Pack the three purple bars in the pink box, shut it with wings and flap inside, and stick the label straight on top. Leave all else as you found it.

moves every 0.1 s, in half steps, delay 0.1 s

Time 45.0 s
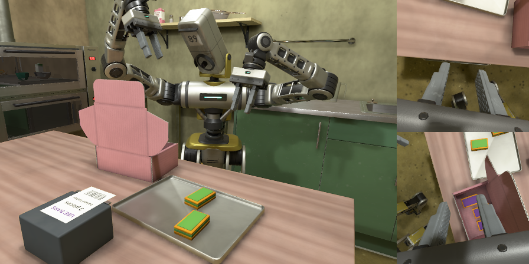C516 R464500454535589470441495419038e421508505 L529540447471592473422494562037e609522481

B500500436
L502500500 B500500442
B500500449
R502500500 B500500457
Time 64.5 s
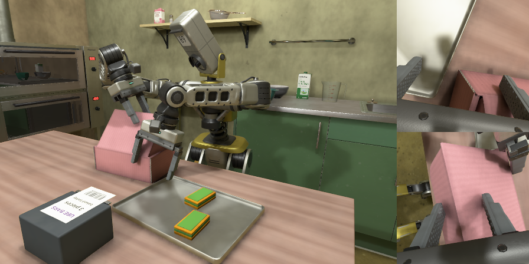C516 R457548452544589488454510412053e413523524 L468577418472596495412476541108e546527457

R500508498497500503500
R499512496493498506500
R497520497484496510500
R497524497476496512500
R500528502472498514500
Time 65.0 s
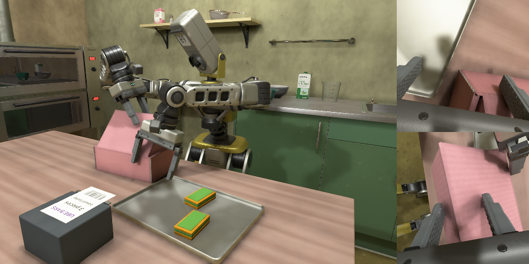C516 R457550452541590484456504410052e411523525 L468577418472596495412476540108e546527457

R501526506474500514500e471500537
R503520505480500511500e478500530
R501512504485500505500
R500508500
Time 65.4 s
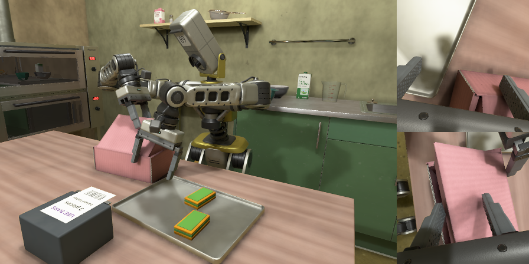C516 R458555453533589469457485411052e406524531 L468576418472596495412476540108e546527457

hold
L500502500
hold
R498504498498500502500
R500506498495500503500
R500510500491502504500
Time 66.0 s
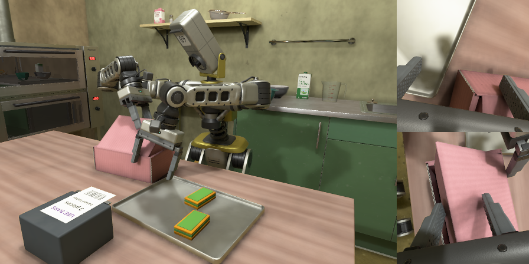C516 R458555454533588466458481411052e405525533 L468576418471596495412476541108e546527457

R498518502483502508500
R501524504478500511500
R501526506474500514500
R501526506474502512500
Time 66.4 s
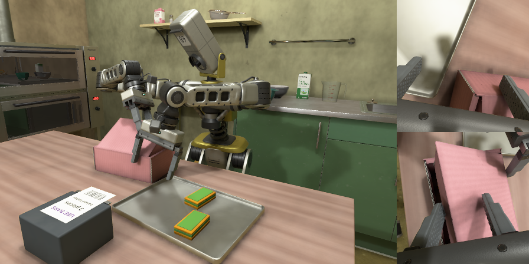C516 R458558455528586457459470414052e402526536 L468576418471596495412476541108e546527457

R501520504481502508500
R500512502489500505504
R500508500498500502500
R500504500504500499506
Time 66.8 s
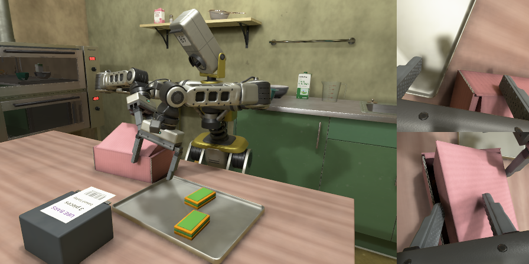C516 R459562456523581445461456419057e400528540 L468577418471596495412476541108e546527457

R500502502513500493500
R503498505518500490508
R504498507526500488500
R507500511528500488503
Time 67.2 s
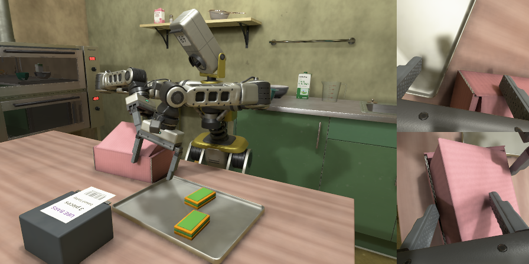C516 R459562457526584451459464416071e400528539 L468577419471596495412476541108e546527457

R507508511524500488500
R507520513517500492500
R506530509509500496500
R504536507
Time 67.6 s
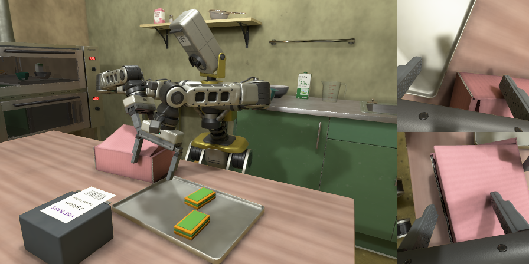C516 R460563459532588465457481412074e402528536 L468577419472596495412476541108e546527457

R501528504
R500518502
R500510502
hold
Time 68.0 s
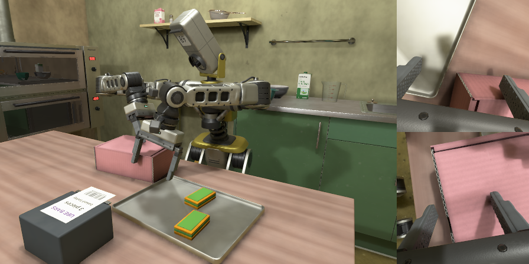C516 R461569460532588466457482411074e401531536 L468577419472596495412476541108e546527457

hold
hold
R500490500 L500488500
R500478500 L500474500
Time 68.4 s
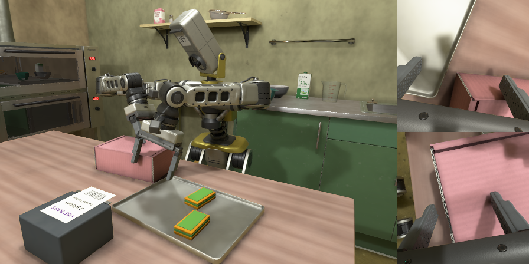C516 R461569460532589467457482411074e401531536 L468577419472596495412476541108e546527457

R500454498502502498500e504474501 L493456497499496506500
R493438495501508496493 L488450492502494516500
R474430485505516493500 L482460484501490524500
R454434476508524490478 L476478475501488531492
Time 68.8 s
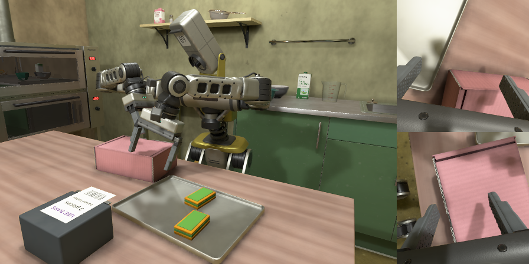C516 R459559459533588466453484413067e402526536 L466567417464593494413469538108e547525457

R438440469508528488500 L472492465499486533500
R433446468507530486491 L476496456500486535475
R438452469508526488500 L481500451502484534500
R445462473506522490500 L484506448502482534485
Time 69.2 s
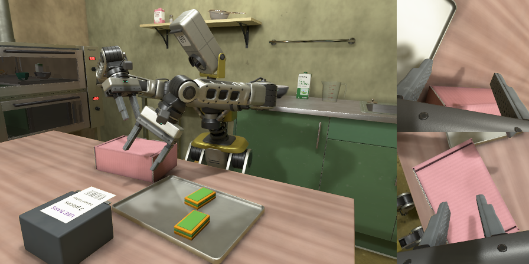C516 R446546453534587465435495424037e403522536 L461565409444582489419448529081e551528455

R461474482505516493500 L489508449501482533500
R477484489501510496500 L494508454501482531487
R490492494 L497506458501480531500
R496498499500502500500 L496508464501480531490
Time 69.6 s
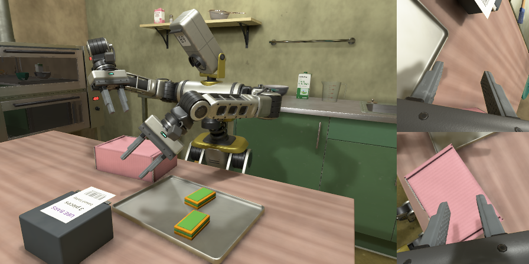C516 R439541449535586464428500431037e405520534 L459567399428567481431430519053e554535454

L498506466501480531500
L499506469501480531492
L500504471499480531500
L498504474499480531496
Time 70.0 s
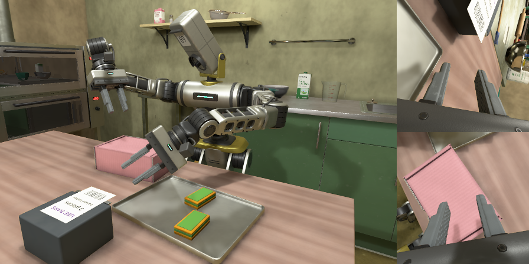C516 R439541449535587464428500431037e405520534 L459568392418549470446416509035e560542453

L499504476501478531500
L499504476501478531500
L499504478499480531500e506512501
L500504480499480531500
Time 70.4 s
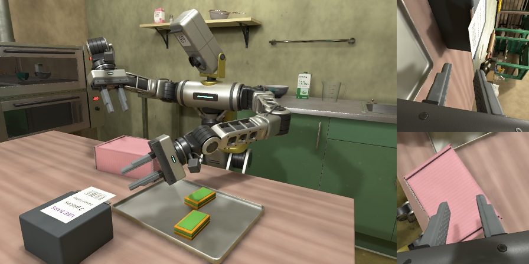C516 R439541449535587464428500431037e405520534 L458569386415530456466406502031e563548453

L498502482499480531500
L498500482499480531500
L500500482498480529500
L502502483499482525500
